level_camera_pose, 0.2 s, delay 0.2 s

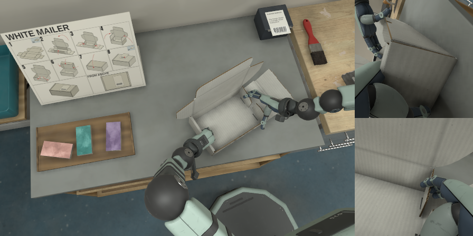R 273 947 327, -51 82 -28, -35 10 93, 81, tips 14 -28 92, 21 106 93, 0 112 90, -11 108 90. L 91 987 241, -6 93 36, -86 13 -49, 12, tips 10 -24 104, 17 -48 104, 4 -49 104, -10 -49 102. Base. Camera 1006, -1 95 31, 100 1 0
R568737332449582472465510593081t500500500i500500500m500500500r500500500 L523747310494593536414513451012t500500500i500500500m500500500r500500500 B500500500

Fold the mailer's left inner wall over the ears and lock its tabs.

R568737332450582472465511593081t498502501i497500500m503496503 L522751310491593536413510452011t501498499i501499500m499498500r500498500
